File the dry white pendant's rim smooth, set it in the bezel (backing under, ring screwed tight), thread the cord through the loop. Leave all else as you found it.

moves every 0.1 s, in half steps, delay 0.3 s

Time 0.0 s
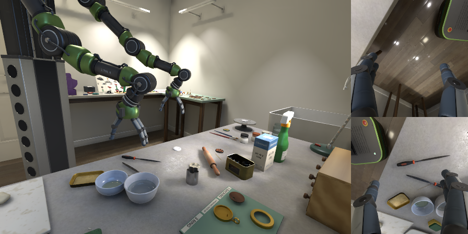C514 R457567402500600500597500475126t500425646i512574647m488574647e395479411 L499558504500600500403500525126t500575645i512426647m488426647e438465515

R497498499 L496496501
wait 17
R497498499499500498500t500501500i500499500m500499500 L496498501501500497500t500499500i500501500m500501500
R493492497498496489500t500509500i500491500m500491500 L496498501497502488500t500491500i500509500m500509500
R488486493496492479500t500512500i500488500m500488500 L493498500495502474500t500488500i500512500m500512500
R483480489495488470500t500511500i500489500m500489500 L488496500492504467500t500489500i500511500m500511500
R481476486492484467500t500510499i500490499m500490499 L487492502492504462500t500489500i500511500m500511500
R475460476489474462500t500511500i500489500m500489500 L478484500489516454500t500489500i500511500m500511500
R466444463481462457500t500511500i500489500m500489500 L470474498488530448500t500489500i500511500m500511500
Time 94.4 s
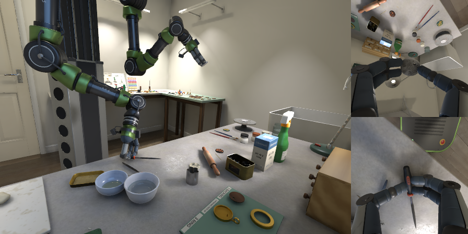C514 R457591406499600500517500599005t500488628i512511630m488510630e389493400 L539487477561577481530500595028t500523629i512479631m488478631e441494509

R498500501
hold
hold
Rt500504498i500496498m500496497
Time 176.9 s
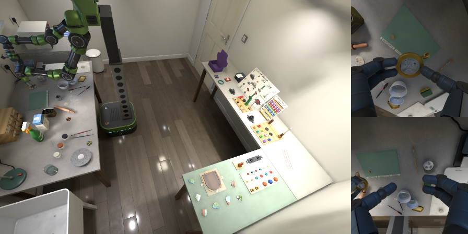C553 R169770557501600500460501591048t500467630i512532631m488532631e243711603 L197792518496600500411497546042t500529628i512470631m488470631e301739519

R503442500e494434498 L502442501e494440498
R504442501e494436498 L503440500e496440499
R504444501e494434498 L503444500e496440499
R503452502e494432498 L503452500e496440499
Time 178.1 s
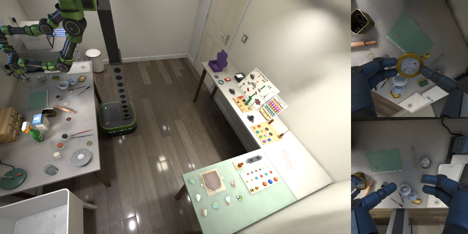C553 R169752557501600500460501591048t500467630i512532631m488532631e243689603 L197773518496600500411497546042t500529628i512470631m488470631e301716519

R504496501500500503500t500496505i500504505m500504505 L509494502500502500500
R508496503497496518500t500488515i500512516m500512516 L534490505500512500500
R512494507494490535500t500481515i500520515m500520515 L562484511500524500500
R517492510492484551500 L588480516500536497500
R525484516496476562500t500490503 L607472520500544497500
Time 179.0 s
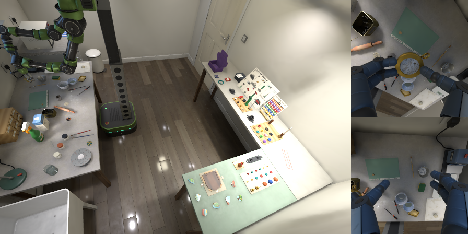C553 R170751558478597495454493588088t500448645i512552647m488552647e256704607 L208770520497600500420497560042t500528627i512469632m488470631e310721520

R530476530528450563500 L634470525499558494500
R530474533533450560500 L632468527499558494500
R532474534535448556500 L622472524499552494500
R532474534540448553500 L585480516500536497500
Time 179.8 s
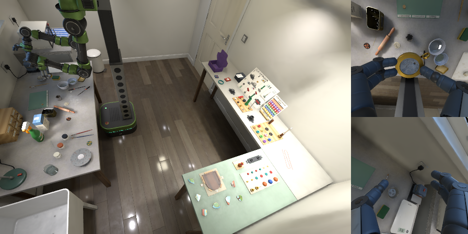C553 R178743568423563486439436548090t500446645i512553647m488553647e285724616 L248761528499600500467500594042t500528627i512469632m488470631e337729522

R530470537557448538500
R531470538558450536500
R531468538560450533500
R530470537563452530500
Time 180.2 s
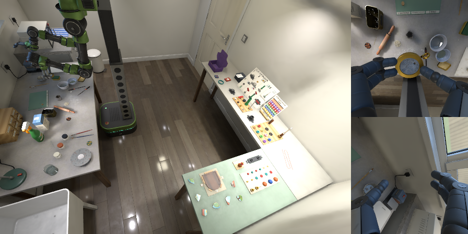C553 R182738573415547477450414510090t500446645i512553647m488553647e295727620 L250761528500600500470500595042t500528627i512469632m488470631e337730522

R528468536565452526500
R528468536566452522500
R530468537568454519500
R530468537571456516500
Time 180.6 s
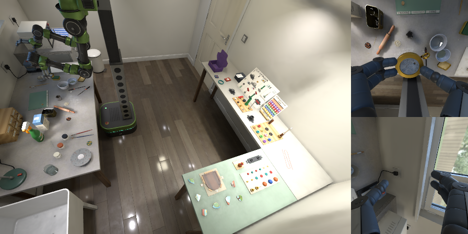C553 R186733579415540467470410469090t500446645i512553647m488553647e302729623 L250761528500600500470500595042t500528627i512469632m488470631e337730522

R531468536572458514500
R529466534574460511500
R529466534574460508500
R529466534576462505500
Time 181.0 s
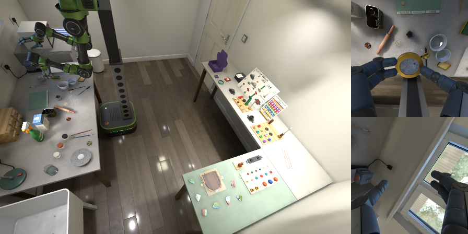C553 R191728585420544460492426433090t500446645i512553647m488553647e305730625 L250761528500600500470500595042t500528627i512469632m488470631e337730522

R529466534576464502500
R529464534577466498500
R527468530571470496500 L502498501
R519478522550480497500
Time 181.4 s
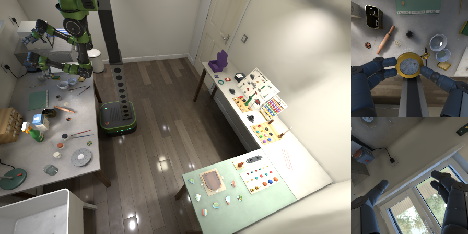C553 R195723590426556464514460410090t500446645i512553647m488553647e306730625 L250761528500600500470500595042t500528627i512469632m488470631e337730522

hold
hold
R503498502503500500500
hold
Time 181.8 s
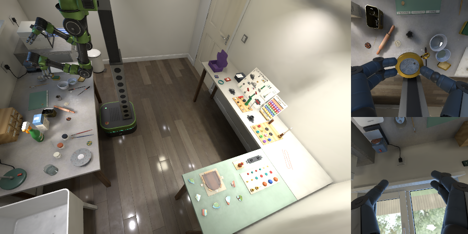C553 R199719595432570476530496405090t500446645i512553647m488553647e305730624 L250761528500600500470500595042t500528627i512469632m488470631e337730522

hold
hold
R503498500
B499502503
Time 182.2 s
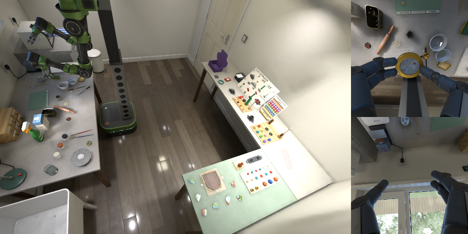C553 R200719596433571478531500405090t500446645i512553647m488553647e305730623 L250761528500600500470500595042t500528627i512469632m488470631e337730522

B499503505
B499505508
B498506509
B497508511
B497509513
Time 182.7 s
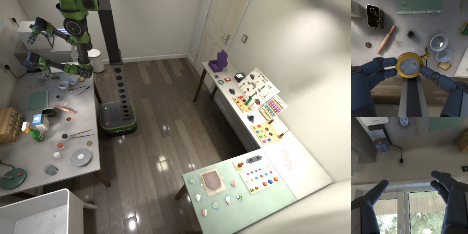C553 R200719594433571478532500405090t500446645i512553647m488553647e305730622 L251761527500600500469500595042t500528627i512469632m488470631e338730522

B498510515
B497510515
B497510515
B497510515
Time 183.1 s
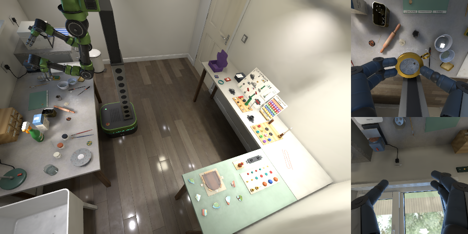C553 R202718586434571475535500406090t500446645i512553647m488553647e306730618 L255761520500600500466500594042t500528627i512469632m488470631e342730519

B497510516
B497510515
B497509513
B498508511
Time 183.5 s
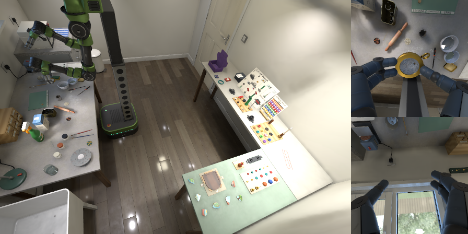C553 R204718576435571472539500408090t500446645i512553647m488553647e307730613 L260761512500600500462500592042t500528627i512469632m488470631e347730515

B498507510
B498505509
B499504506
B499502503
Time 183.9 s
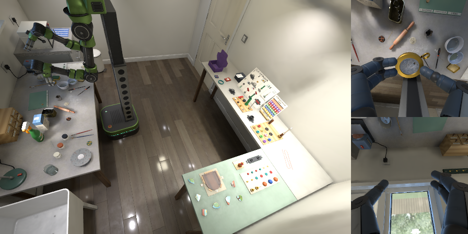C553 R207718567436571470542500409090t500446645i512553647m488553647e308730608 L265761506500600500458500591042t500528627i512469632m488470631e352730511

B500502502
B498504507
B497510516
B494517526
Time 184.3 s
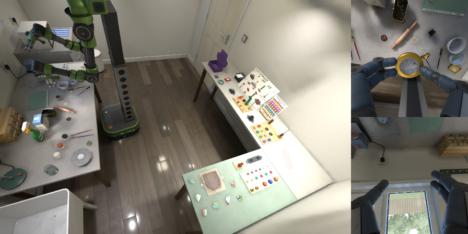C553 R208718564436571469544500410090t500446645i512553647m488553647e308730605 L267761503500600500457500590042t500528627i512469632m488470631e354730510

B493524536
B490530545
B488535553
B486540560
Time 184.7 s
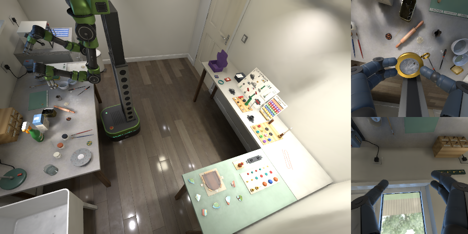C553 R211719553438571465549500413090t500446645i512553647m488553647e310730601 L273761496500600500452500588042t500528627i512469632m488470631e360730507

B485544567
B483548573
B481551578
B480553581
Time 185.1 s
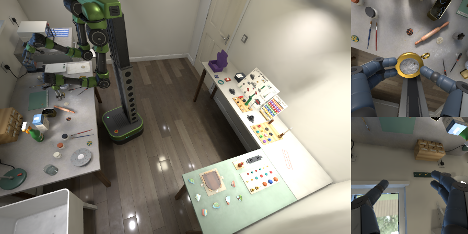C553 R228719518444571456562500421090t500446645i512553647m488553647e317730583 L299761471500600500439500579042t500528627i512469632m488470631e380730497

B479554584
B479555586
B479556586
B479556585
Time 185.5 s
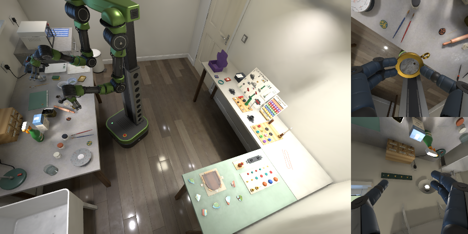C553 R260719474455571445578500437090t500446645i512553647m488553647e332730558 L339761445500600500423500564042t500528627i512469632m488470631e412730488

Lt500481489i500515495m500515495 B479554583
B480552580
B482549576
B484546571
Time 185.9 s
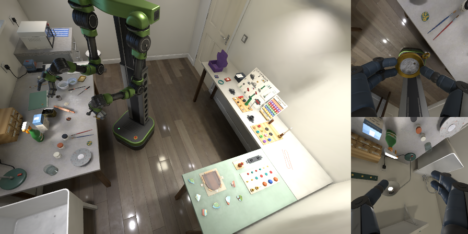C553 R306719437470571436591500458090t500446645i512553647m488553647e355730535 L390761427500600500410500543042t500528627i512469632m488470631e449730487

B485541564
B487537557
B489532549
B492527540
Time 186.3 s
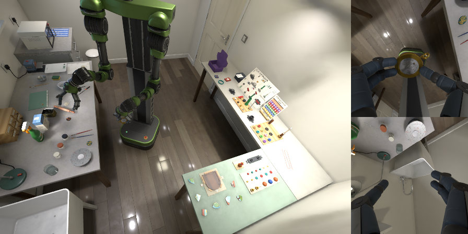C553 R352718414484571431598500478090t500446645i512553647m488553647e379730520 L436761423500600500403500523042t500527627i512468632m488469632e482730494

B493520531
B496514522
B498508512
B501504505
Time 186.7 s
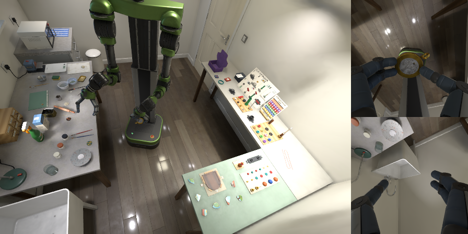C553 R383718405494571430600500491090t500446645i512553647m488553647e397730513 L465761425500600500400500509042t500527627i512468632m488469632e502730502

B504503507
B509506516
B514511525
B518515534
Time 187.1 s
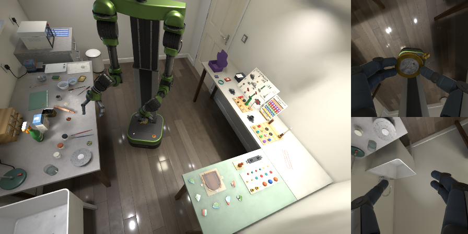C553 R390718403496571429600500495090t500446645i512553647m488553647e403730511 L472761426500600500400500506042t500527627i512468632m488469632e508730505

B523519542
B527523550
B531526557
B533529564
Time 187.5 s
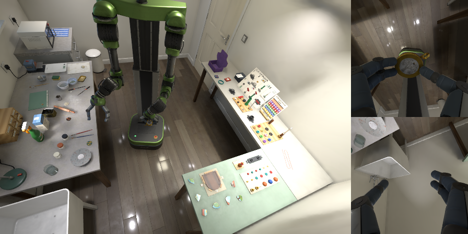C553 R405719392502571429600500503090t500446645i512553647m488553647e408730503 L484760421500600500400500498042t500527627i512468632m488469632e514729503

Lt500483491i500516494m500517493 B536532570
B539534574
B542536579
B543538582
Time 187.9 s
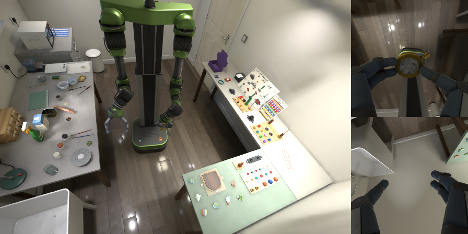C553 R442719372514571431598500519090t500446645i512553647m488553647e425730483 L515761414500600500402500481042t500527627i512468632m488469632e529729500

B544540585
B545541586
B545541588
B545541587
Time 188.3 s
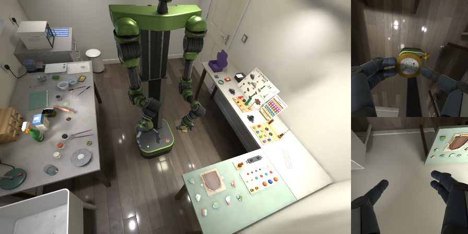C553 R496719355529571436591500541090t500446645i512553647m488553647e453730460 L557761413500600500409500460042t500527627i512469632m488469632e551730500

B544540586
B543539583
B542537581
B540535577
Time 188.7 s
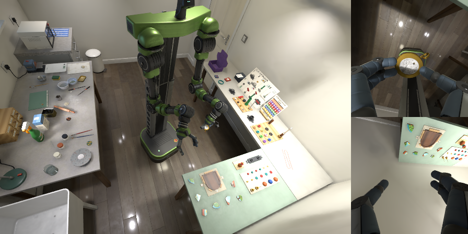C553 R557719352544571445578500563090t500446645i512553647m488553647e490730443 L603761423500600500421500438042t500527627i512469632m488469632e575730506

B538532572
B535530566
B532527560
B528524553
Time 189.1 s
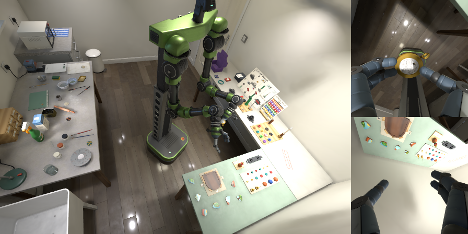C553 R613719363555571456562500579090t500446645i512553647m488553647e527730435 L641761442500600500438500422042t500527627i512469632m488469632e595730517

B524520545
B520517538
B516513529
B511509521
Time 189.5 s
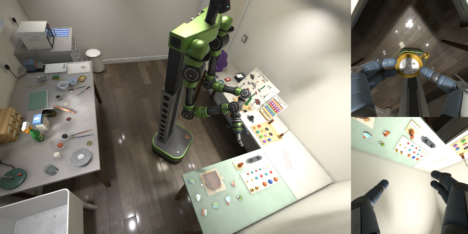C553 R651719378562571466548500588090t500446645i512553647m488553647e555730436 L666761461500600500451500413042t500527627i512469632m488469632e608730528

B506505511
hold
hold
hold
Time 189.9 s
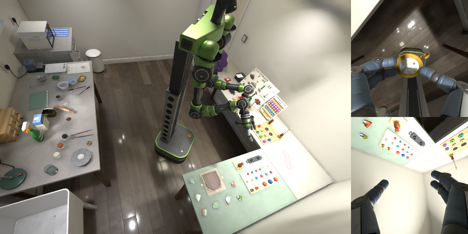C553 R668718388564571471541500591090t500446645i512553647m488553647e570730438 L676761472500600500458500409042t500527627i512469632m488469632e614730534

hold
hold
hold
hold
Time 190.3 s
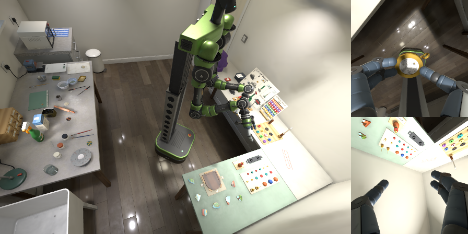C553 R667718388565571471541500591090t500446645i512553647m488553647e571730438 L675760472500600500459500409042t500527627i512469632m488469632e614730535

hold
hold
hold
hold
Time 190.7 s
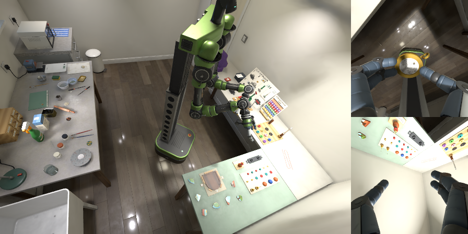C553 R668719388565571471541500591090t500446645i512553647m488553647e571730438 L676761472500600500459500409042t500527627i512469632m488469632e615730534

B501501498
B503501497
B504502495
B505502494
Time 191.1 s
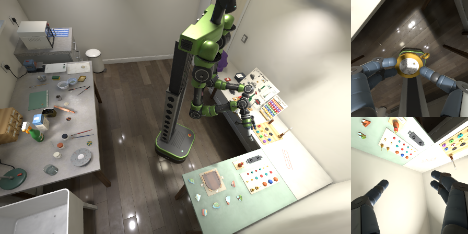C553 R667718388565571471541500591090t500446645i512553647m488553647e571730438 L676761472500600500459500409042t500527627i512469632m488469632e615730535

B506503493
B508503492
B508504491
B509504490
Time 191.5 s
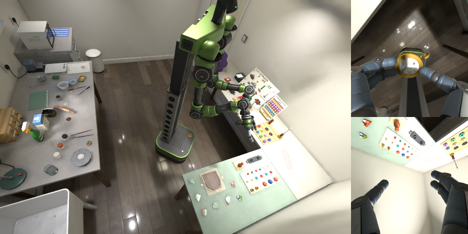C553 R668719386564571470542500591090t500446645i512553647m488553647e572730438 L677761470500600500457500410042t500527627i512469632m488469632e617730534

B509504490
B510504489
Lt500483492m500517492 B510505488
B510505488
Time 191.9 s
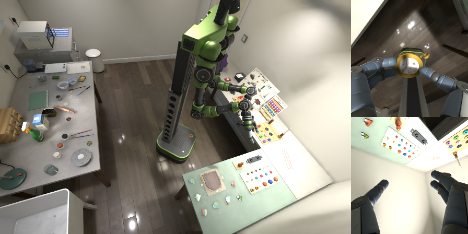C553 R669718383563571468544500590090t500446645i512553647m488553647e574730438 L680761467500600500455500411042t500527627i512469632m488469632e621730532

B510505489
B510504489
B510504489
B509504489
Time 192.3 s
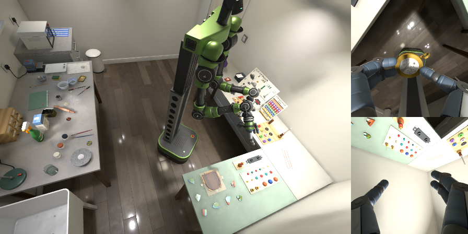C553 R669719380562571466547500588090t500446645i512553647m488553647e576730437 L684761463500600500452500412042t500527627i512469632m488469631e627730531

B508504490
B508504491
B507503492
B506503493
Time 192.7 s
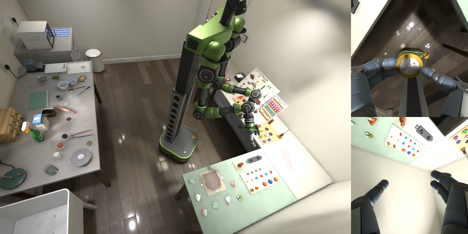C553 R670719376561571464550500587090t500446645i512553647m488553647e579730437 L687761459500600500449500414042t500528627i512469632m488469631e632730528

B505502494
B504502495
hold
B501501498
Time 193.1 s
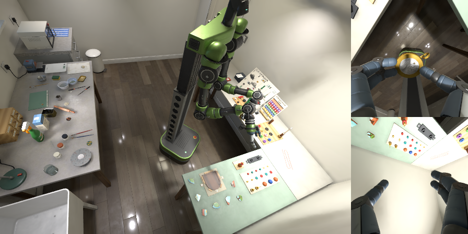C553 R670718374560571463552500585090t500446645i512553647m488553647e580730437 L689761457500600500447500415042t500528627i512469632m488469631e636730527

B502501498
B507503493
B514506485
B522509475
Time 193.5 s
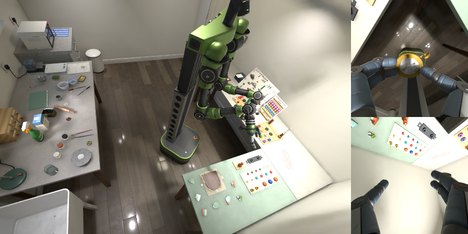C553 R670718373560571463553500585090t500446645i512553647m488553647e581730437 L689761455500600500446500416042t500528627i512469632m488469631e637730526

B530513466
B537516458
B544518451
B549519445
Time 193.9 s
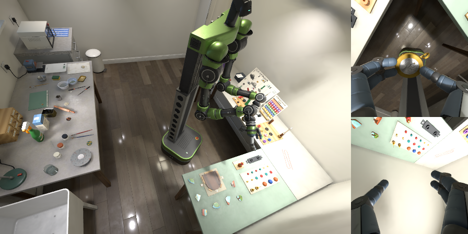C553 R669718368558570460557500582090t500446645i512553647m488553647e584730436 L693760449500600500442500418042t500528627i512469632m488469631e644729523

B554521440
B557523435
B560524432
B562524430
